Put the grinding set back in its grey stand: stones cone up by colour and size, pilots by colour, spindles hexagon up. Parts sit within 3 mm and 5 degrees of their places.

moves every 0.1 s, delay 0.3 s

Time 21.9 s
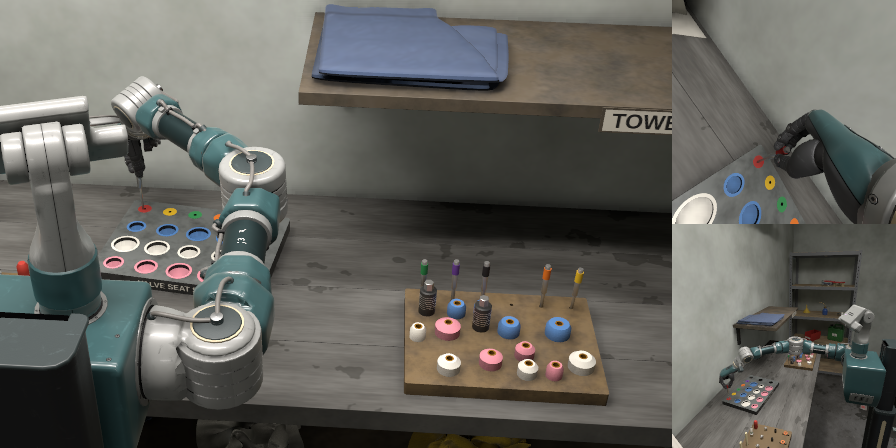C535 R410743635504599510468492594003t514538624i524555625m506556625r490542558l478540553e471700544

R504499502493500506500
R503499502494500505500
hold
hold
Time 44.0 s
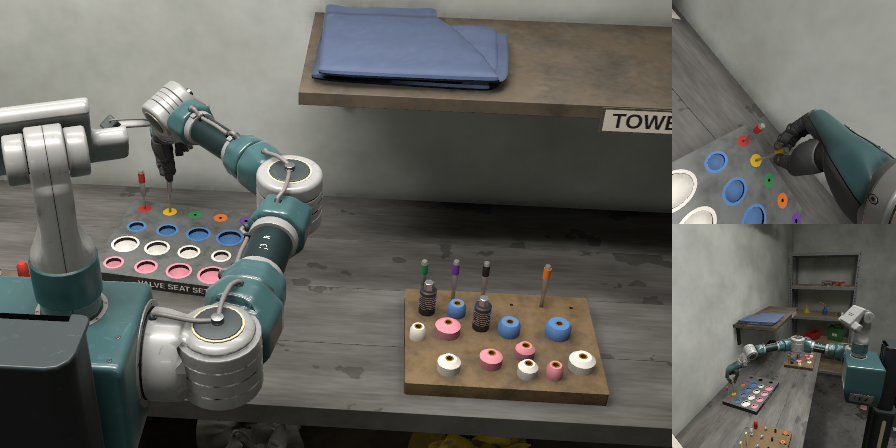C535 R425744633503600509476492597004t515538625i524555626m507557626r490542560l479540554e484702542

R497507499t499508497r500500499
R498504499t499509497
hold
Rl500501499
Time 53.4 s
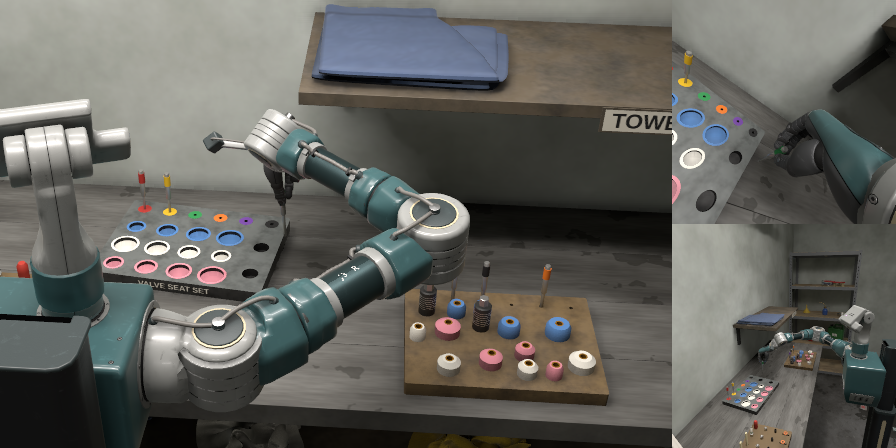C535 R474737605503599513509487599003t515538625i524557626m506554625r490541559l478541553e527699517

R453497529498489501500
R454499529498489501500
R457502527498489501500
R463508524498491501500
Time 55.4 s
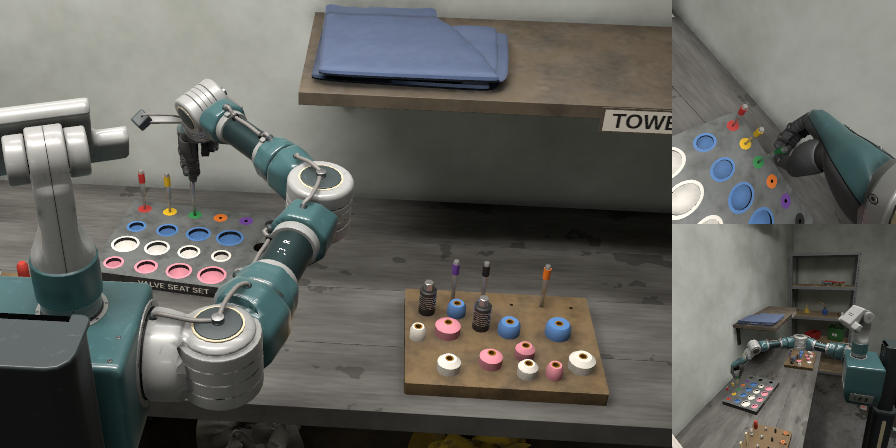C535 R436744631498600505477494597003t515538625i524557626m506554625r490541559l478541553e495703539

hold
hold
R499503499
R499506499
R499508499i499494498m500498500r500501499
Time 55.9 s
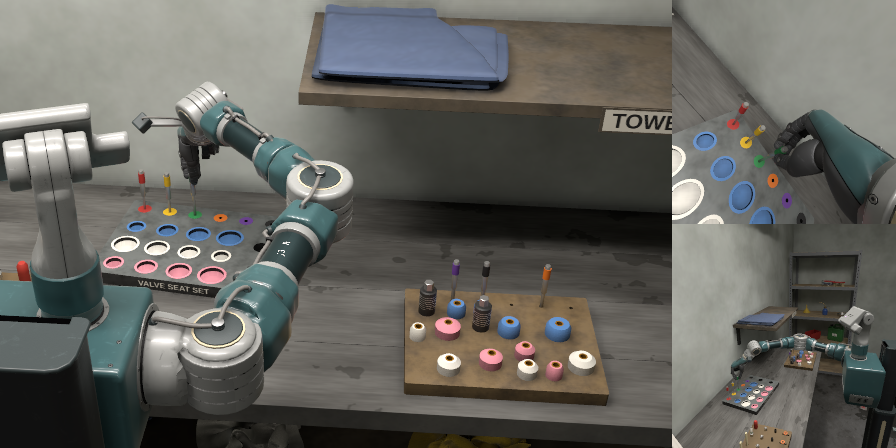C535 R436744631498600506477494597003t515538625i524557626m506554625r490541559l478541553e495703539

R499506498
R499504498
hold
hold
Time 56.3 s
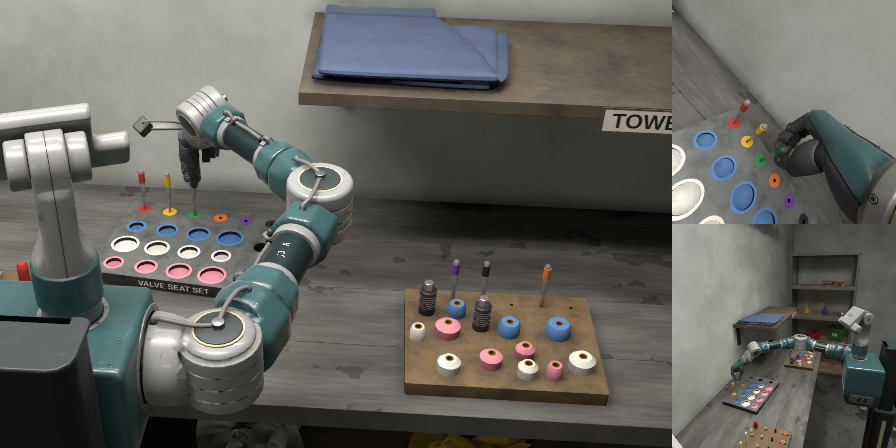C535 R436747631498600505477494597003t515538625i524557626m506554626r490542558l478541553e495704539

R499499499
Rt501506498i499495499m500499499
R499500499t500502500i499498500
Rt500499500i500501500m500501500
Rt500499500i500502499m500501500
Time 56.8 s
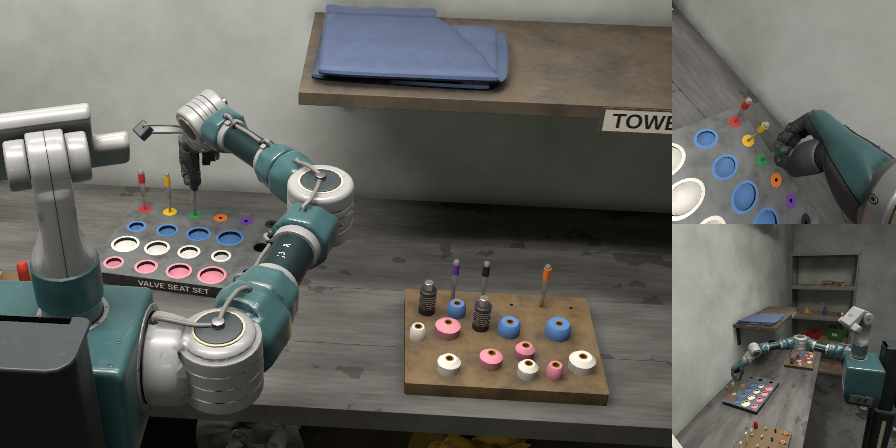C535 R436747631498600506477494597003t514538625i525557626m506554626r490542558l478541553e495704539

Rt500498499i500502499m500502500
Rt500498500i500502500m500503500
Rt500495500i500505500m500507500r500500501l500500501
Rt501493500i500507500m500509500r500500502l500500503
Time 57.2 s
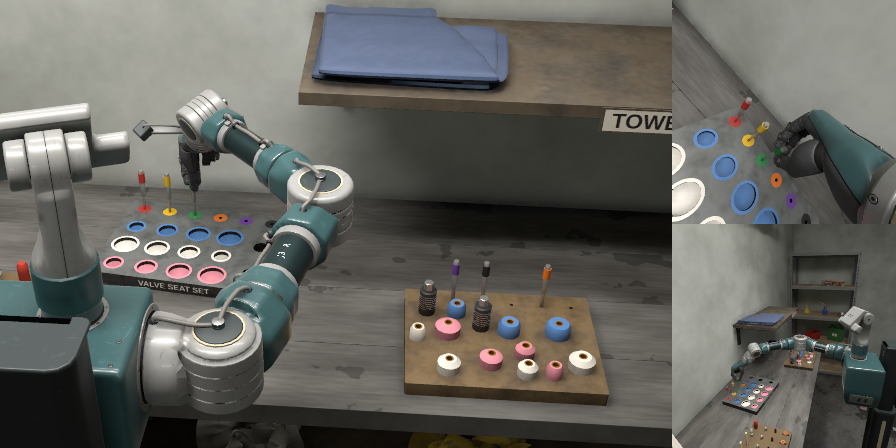C535 R436748631498600506477494597006t514536625i525559625m506556626r490542558l478541553e495705539

Ri499504500
Rm500503500r500498504l500500503
R499497499r500498504l501498503
R499487498r500499504l501498503
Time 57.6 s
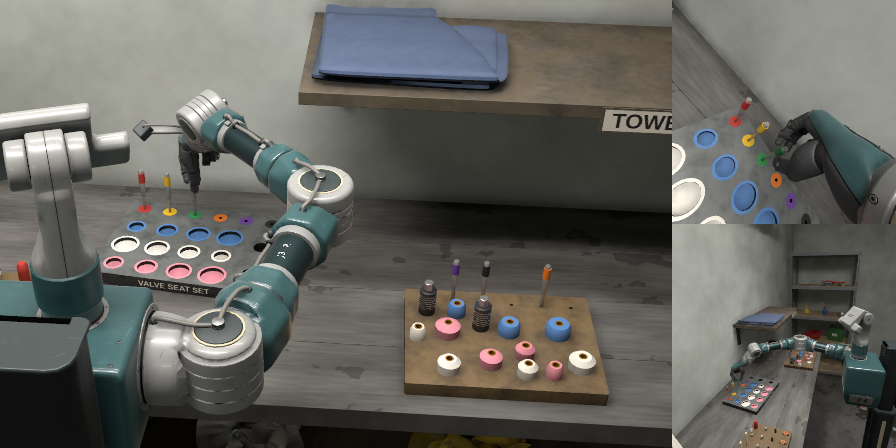C535 R436748631498600506477494597020t515530625i524565625m506564625r490542560l478541555e495705539

R502477497501501500500l501499503
R516475491503502500500r500500502
R533480484505504500500r500500502
R546491478505506500500e547494476
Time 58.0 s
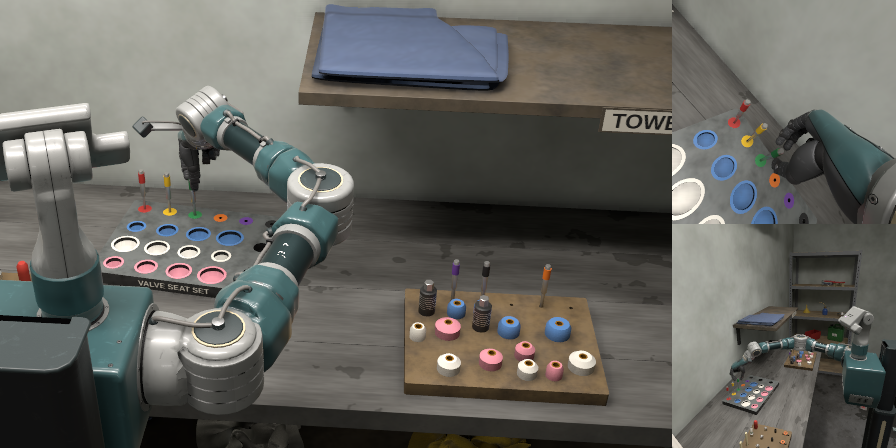C535 R437743631498600506477494597021t515529624i524565625m506565625r490540564l479539558e495703539

R550499476504507500500
R551504475504507500500
R551504476504506500500
R551504476503506500500
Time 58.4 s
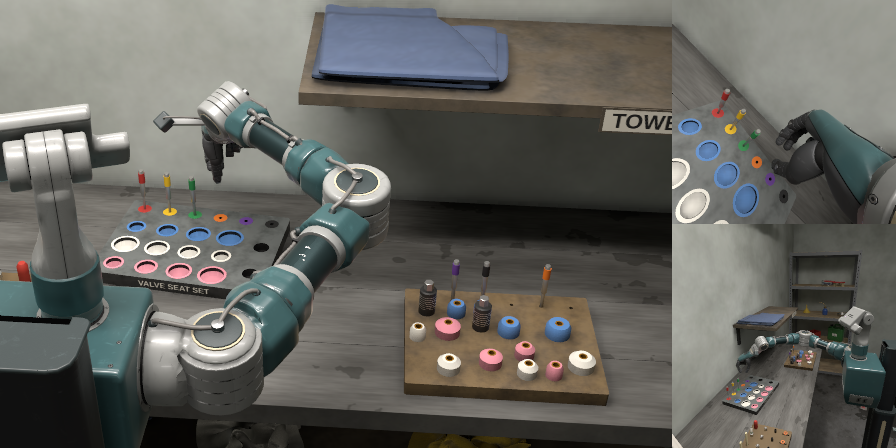C535 R453739623498599513485487598021t515529625i524565625m506565625r490540566l479539560e512700530

R551503476502506501500e536504465
R551502476502506501500e534502462
R551501476502506500500
R552500477500506500500
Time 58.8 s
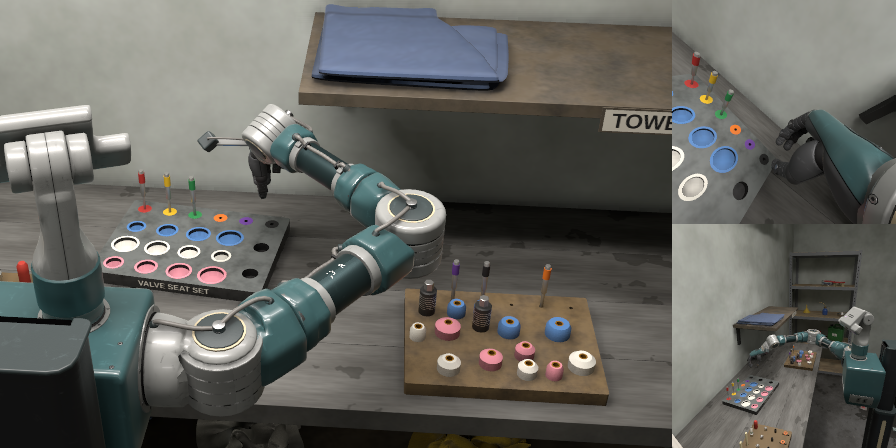C535 R475741614499598518494482598021t515529625i524565625m506565625r490540566l479539560e529703516

R552499478500506500500
R552498478499506500500
R551499477499506500500
R551498477499506501500
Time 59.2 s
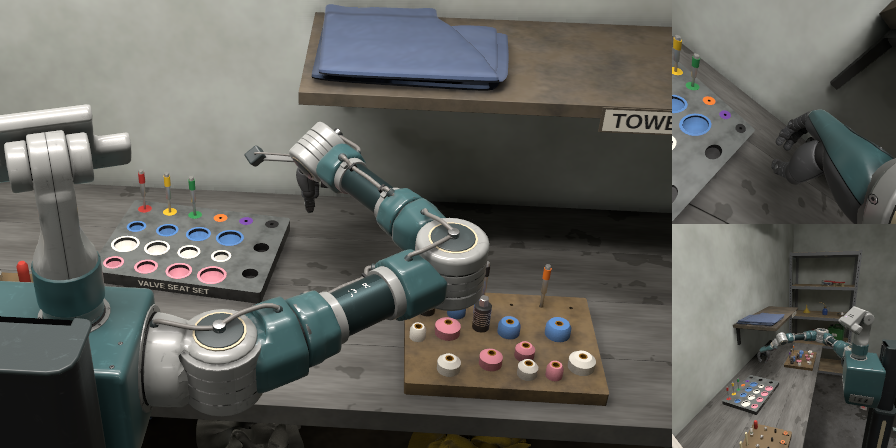C535 R494741605499598519501481598021t515528625i524565625m506565625r490540566l479539560e538704504

R552498477499506501500e513501465
R552498477499506500500e511498465
R552498477499506500500
R552497478498506500500
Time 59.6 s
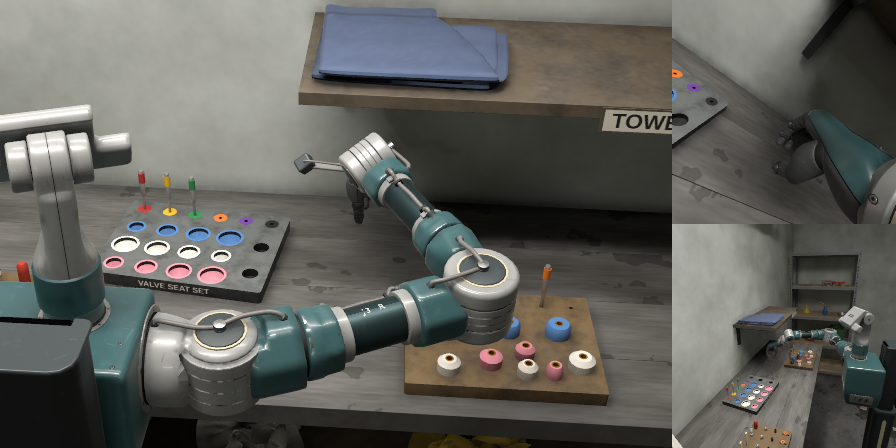C535 R518741595500598518511482598021t515529625i524565625m506565625r490540566l479539560e547705485

R552496478498506500500
R552497478498506500500
R551497478498506500500
R551497478498506500500
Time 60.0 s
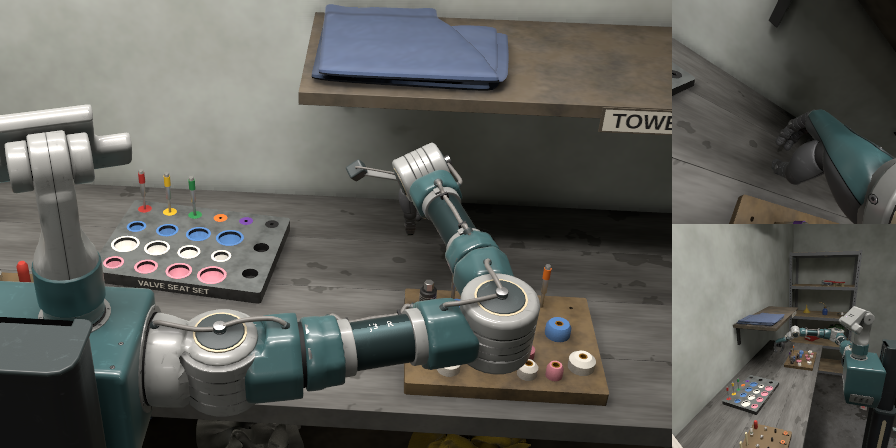C535 R540740586501599516519484597021t515528625i524565625m506565625r490540566l479539560e550706473

R551497477498505500500
R552497477499505500500
R551496478499506500500
R549496479498506500500
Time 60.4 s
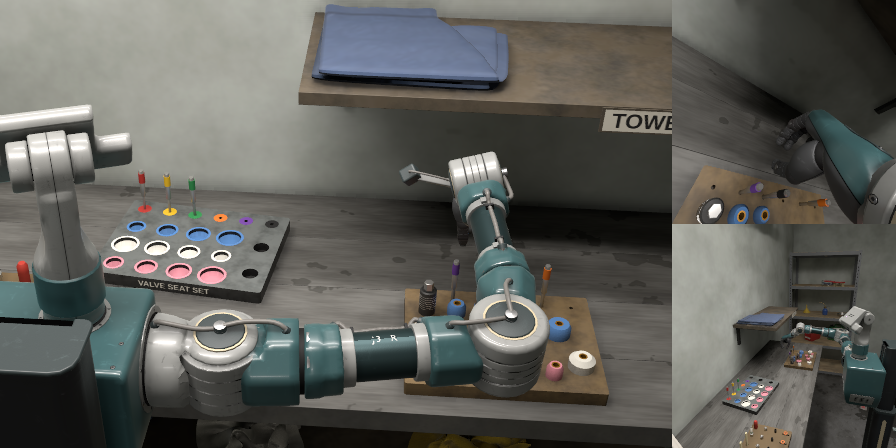C535 R561739577501599514527486595021t515529625i524565625m506565625r490540566l479539560e551706465

R546496480498505500500
R537498484498504500500
R526498489498503499500
R512498494
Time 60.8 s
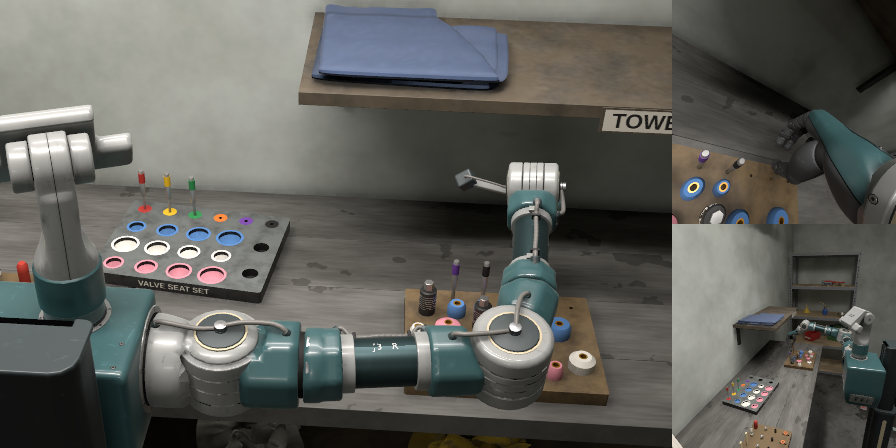C535 R580738569502599512534488593021t515528625i524565625m506565625r490540566l479539560e551707461

hold
hold
hold
R499507499
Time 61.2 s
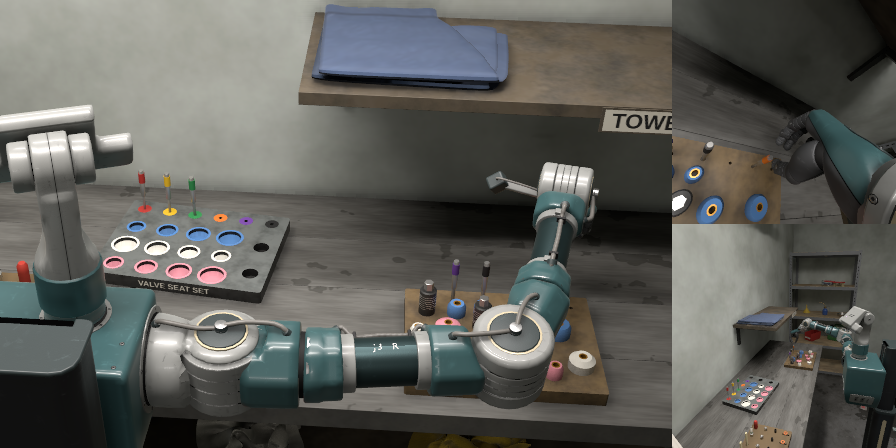C535 R590738565503599510537490593021t515529625i524565625m506565625r490540566l479539560e551706461

R499515499
R499520499
R498519499
R498517499
R498514499500500500500
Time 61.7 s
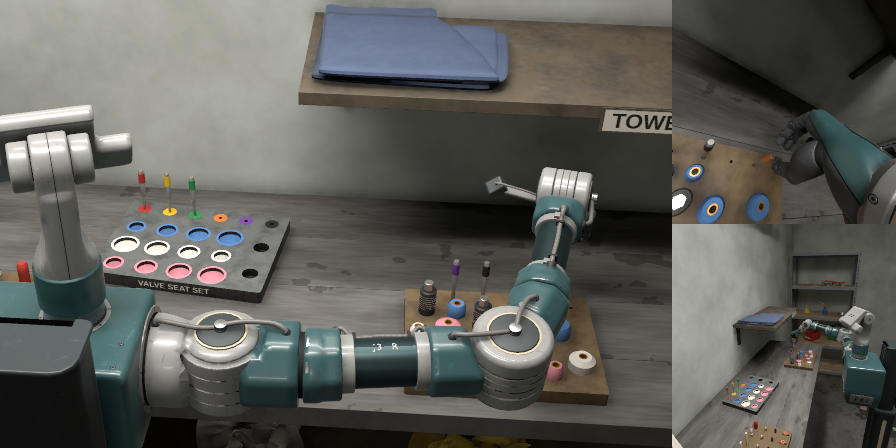C535 R590741565503599510537490593021t515529625i524565625m506565625r490540566l479539560e551707461

R499508499
hold
hold
R498499499
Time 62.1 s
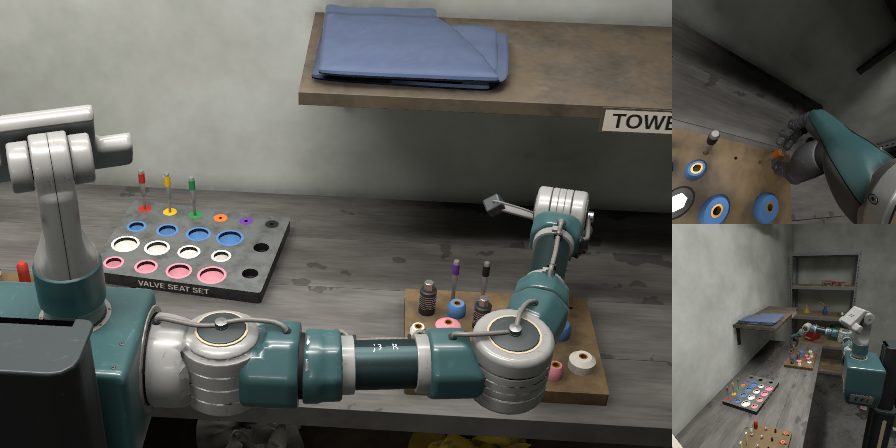C535 R590749565503600510537490592021t515529625i524565625m506565625r490540566l479539560e551707460

Rt500503500i500497500m500497500
Rt500505500i500495500m500495500
Rt500505500i500495500m500495500
Rt500505500i500494500m500495500
Rt500505500i500494500m500495500
Rt500505500i500494500m500495500
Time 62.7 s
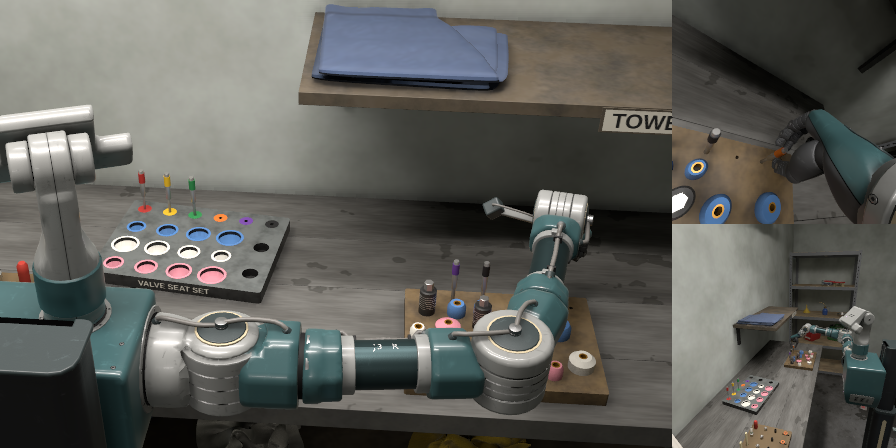C535 R590749565502600510537490592017t515531625i524562626m506562626r490540566l479539560e551707460

Rt500503500i500495500m500494500
Rt500500499i500499499m500494499
Rt501506498i499496498m500498498r500500499
Rt501509497r500500497l500500498
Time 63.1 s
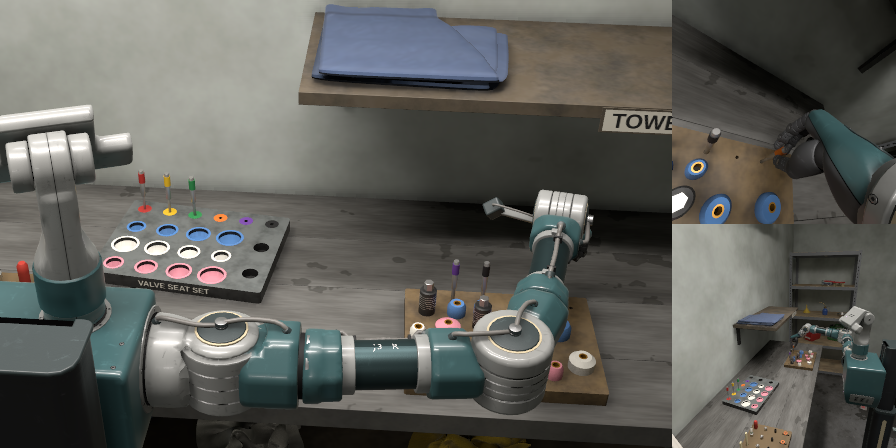C535 R590749565502600510537490592006t515536625i524556626m506556626r490540566l479539560e551707460

Rt500508498m500501499
Rr500500497l501500497
Rm500498499r500500497
Rr500501498l500501498
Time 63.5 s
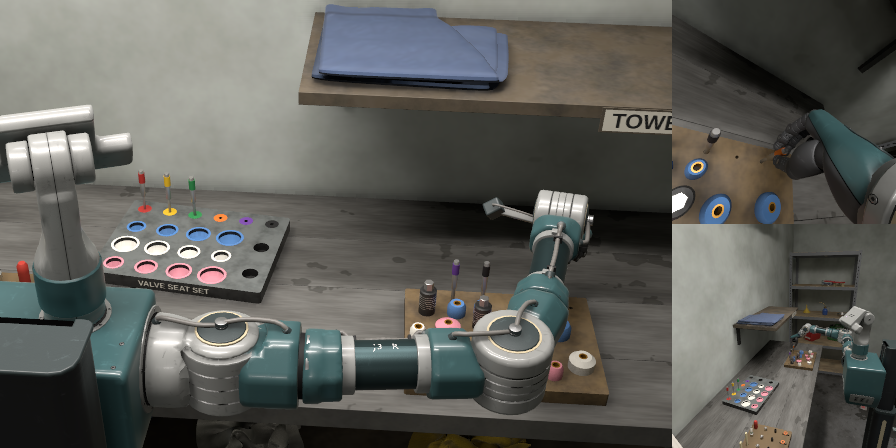C535 R590749565502600510537490592004t515536624i524555626m506555625r490540564l479539558e551707460

hold
R499497499t502506499r500501499l500501498
R499492499i499496499r500501499
R498485500
R496479500t501506498r500500499
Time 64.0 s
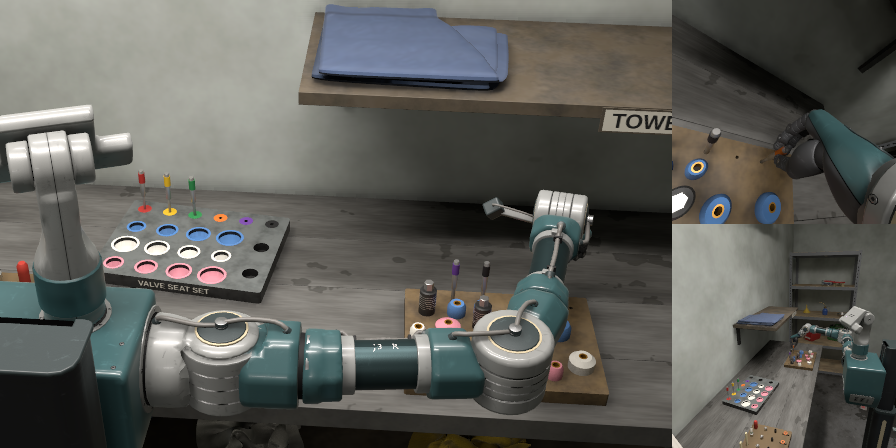C535 R590749565502600510537490592004t514537624i524555626m506555625r490541561l478540556e551707460

R492475502501499500500
R478477508502498500500i499495498m500497499r500500499
R462481515502497500500t501507498
R450489520503495499500r500501499l500500499
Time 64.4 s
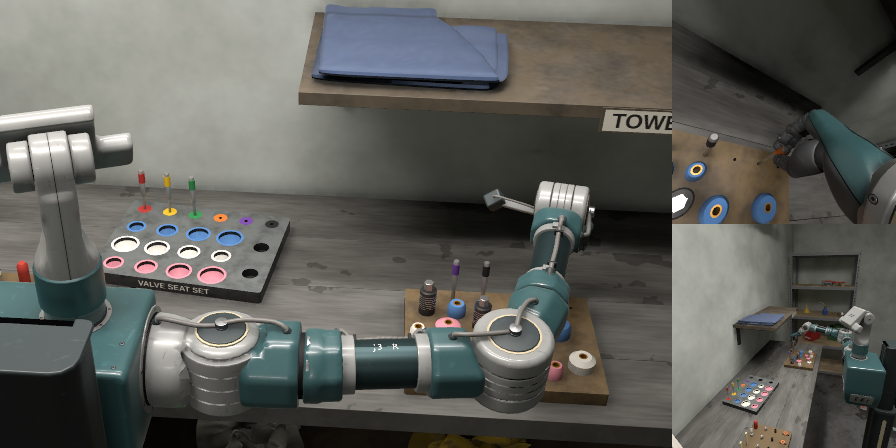C535 R589743565502599510537490592004t515537625i524556626m506555625r490541560l479541554e551707461

R446496521503495499500
R445502521503495500500
R445502521502495500500r500500499
R444502522502494500500
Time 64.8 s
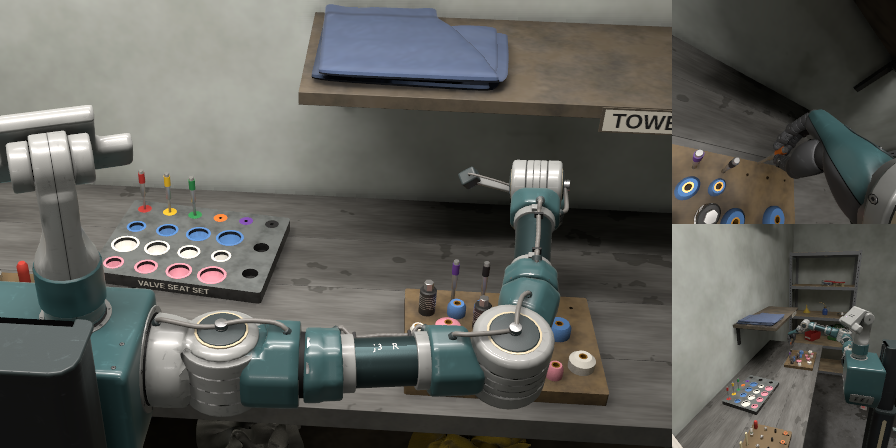C535 R576737571502599513533487594003t515537625i525555626m506555625r490542559l478541554e551707462

R445501522503494499500
R445502522503494499500
R445502522502495500500
R444501522502495500500
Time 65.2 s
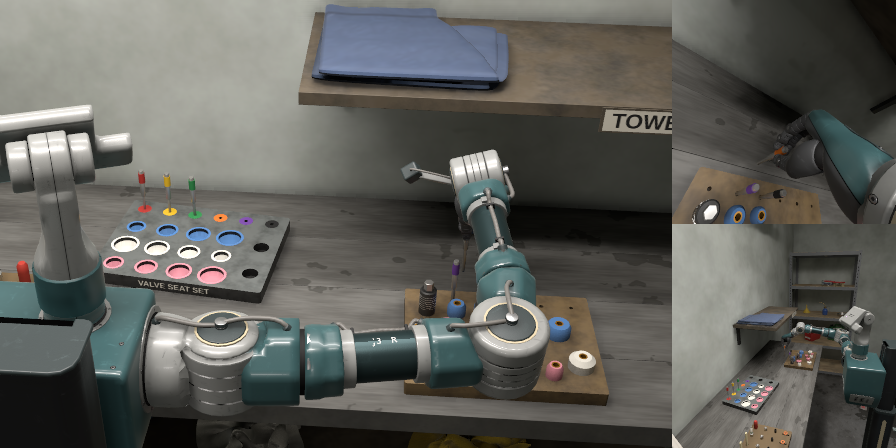C535 R551738582502599516524484596003t515537625i525555626m506555625r490542558l478541553e550707469

R444501522502494499500
R445501522502494499500
R445501522502494499500
R445500522502495499500
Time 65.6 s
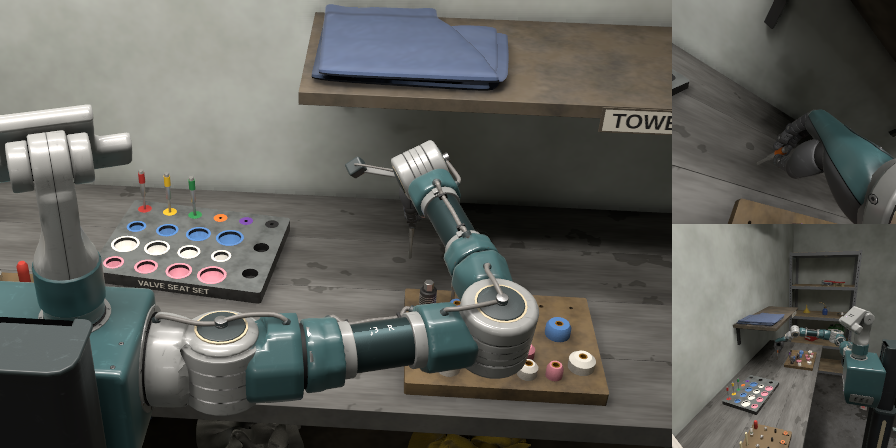C535 R529739591502598519517481597003t515537625i525555626m506555625r490542558l478541553e548708481

R445500522502495499500
R445500523501494499500
R445500523501494499500
R445499523500494499500
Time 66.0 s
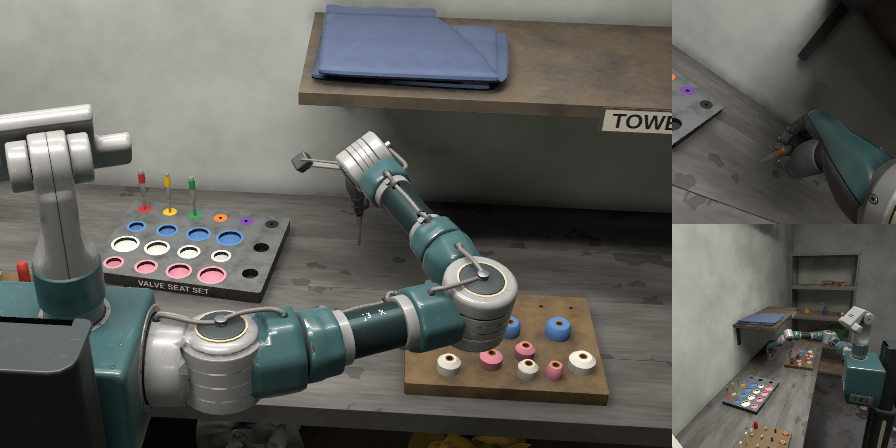C535 R507740601502598522509478597003t515537625i525555626m506555625r490542558l478541553e542710496

R445498522500494499500
R445497523498494500500
R445496523497494500500
R446494524497494500500
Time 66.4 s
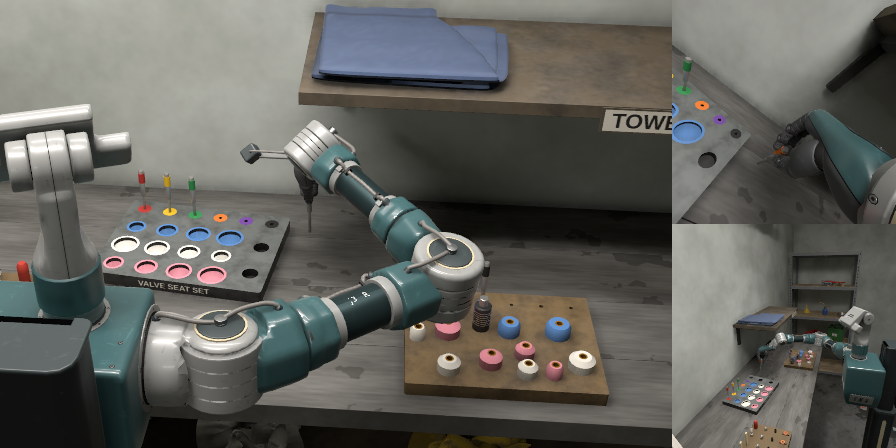C535 R488740610501598522501478598003t515537625i525555626m506555625r490542558l478541553e535711508

R447494523496494500500
R451498522496494500500
R457504519495495500500
R473509512496497500500
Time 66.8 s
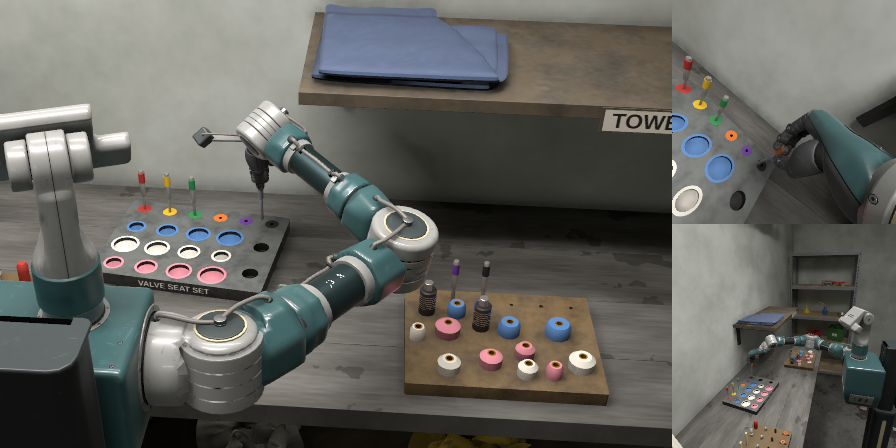C535 R463738621500598518492482598003t515537625i525555626m506555625r490542558l478541553e516711528

R487509505497498500500
R497506500
R499502499
hold
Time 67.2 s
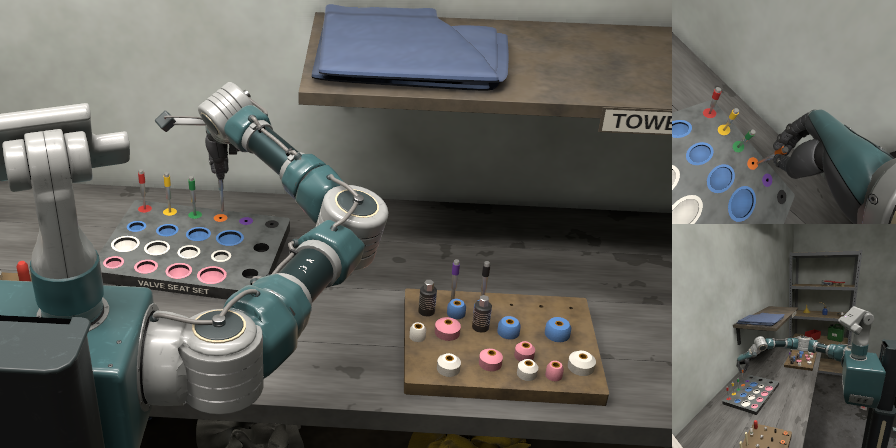C535 R448740628499599511486489598003t515537625i525555626m506555625r490542558l478541553e504711535

hold
R499500499
R499501499
R499502499
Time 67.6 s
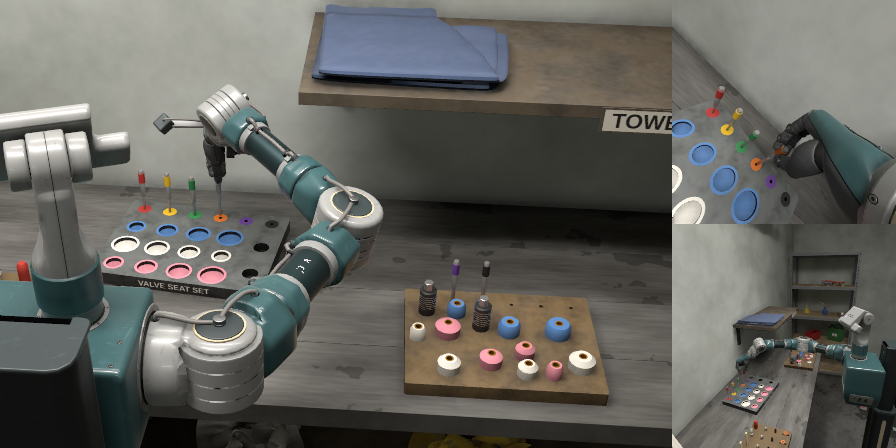C535 R448742629499599510485490598003t515537625i525555626m506555625r490542558l478541553e504711535

R499503499
R499503499
R499503499
R499503499
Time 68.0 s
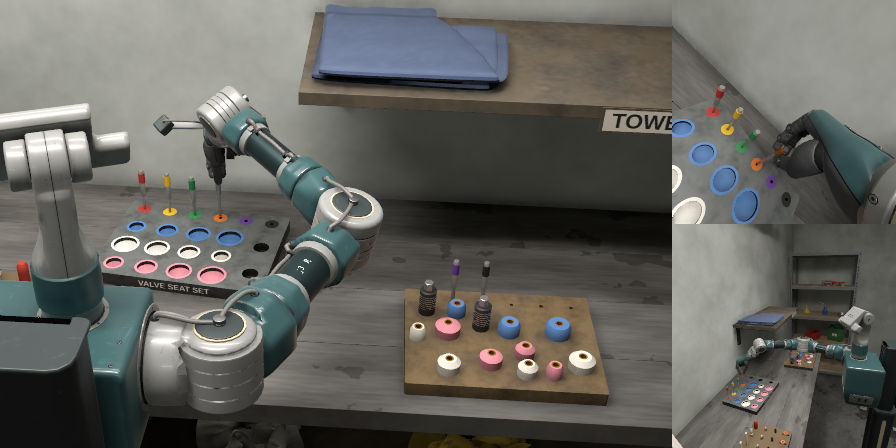C535 R448743629499599510485490598003t515537625i525555626m506555625r490542558l478541553e504712535

R499503498
hold
R499500499
hold
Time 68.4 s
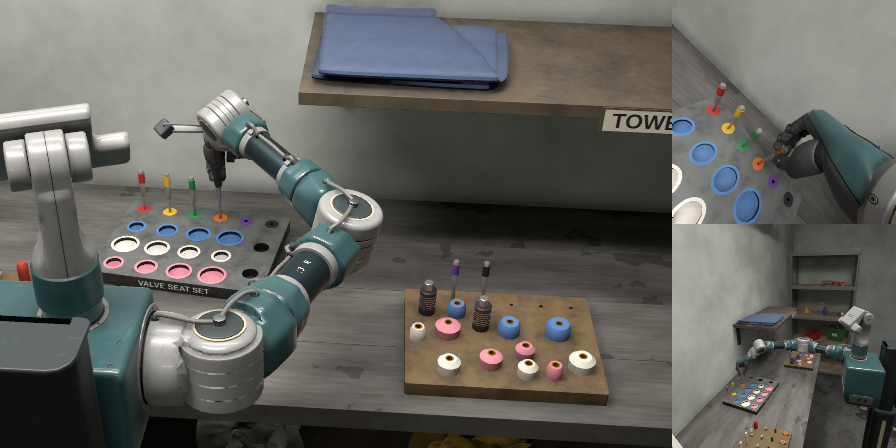C535 R448744629499599510485490598003t515537625i525555626m506555625r490542558l478541553e504713535

hold
R499502499
R499505499
R499508499t502508498
R500507499
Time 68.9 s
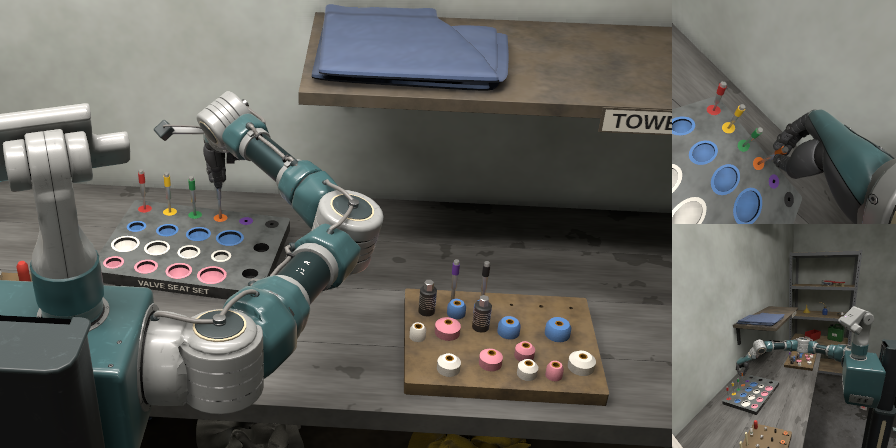C535 R448745629499599510485490598003t515537625i525555626m506555625r490542558l478541553e504713535

R499504499
R499501499
hold
R499499499
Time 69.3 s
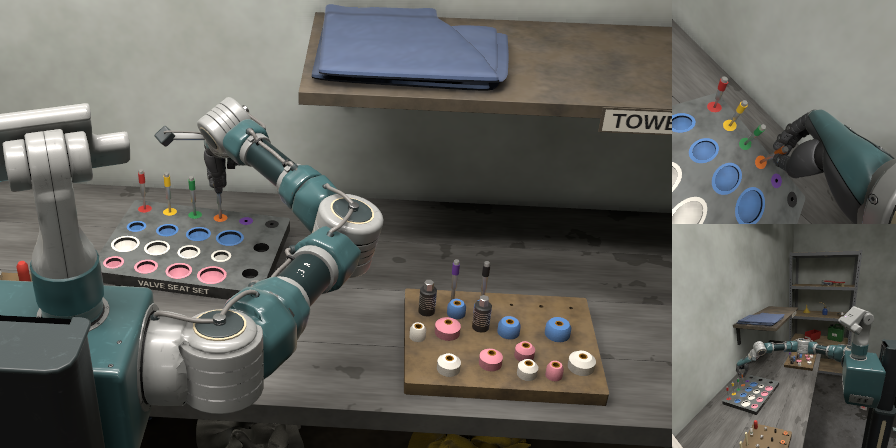C535 R448748629499599510485490598003t516537625i525555626m506555625r490542558l478541553e504714535

Rt501505498m500498499
R499499499t500502500i499499500m500499500
R499500499t500499500i500501500m500501500
Rt500499500i500501500m500502500
Rt500498500i500502500m500502500
Rt500498500i500502500m500503500
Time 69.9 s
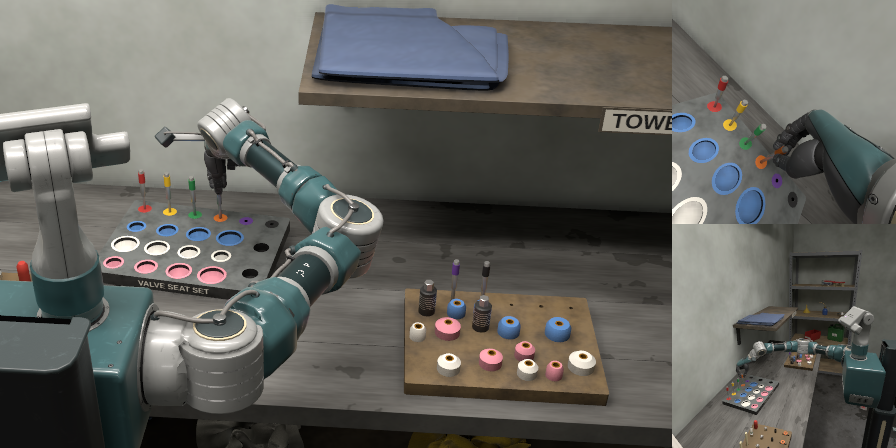C535 R448748629499599510485490598004t516536625i525556626m506555626r490542558l478541553e504715535

Rt500495500i500507500m500506500r500500501l500500501
Rt500494500i500508500m500508500r500498503l501498502
Ri499506500m500506500r500497504l501498503
R499499499r500498504l501498503
